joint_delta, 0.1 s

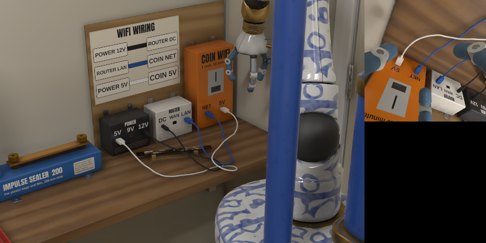R joints 31 27 18 89 -7 58 -112, 556 -143 192, 12 1 -99, -17 98 -1, 74, tips 0 -45 146, 39 23 147, -39 23 147. Torso joints 501. Base. Camera -832 681 790, 83 -37 -41, -41 -91 -2

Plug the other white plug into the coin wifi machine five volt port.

R503492501499503514496499t500500500i500500500m500500500 B500500500
